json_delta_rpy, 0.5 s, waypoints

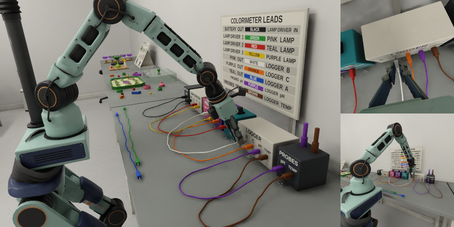R 627 -192 839, 42 -1 -91, -2 -100 0, 13. Base. Camera 161 -967 1266, 25 91 -33, 95 -29 -7

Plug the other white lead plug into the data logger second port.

{"arm": {"position": {"x": 22.5, "y": -1.1, "z": 0.5}, "rotation": {"roll": -0.1, "pitch": -0.4, "yaw": 0.0}, "grip": 0.00}, "base": {"forward": -0.3, "left": 0.0, "turn_left": 0.0}}
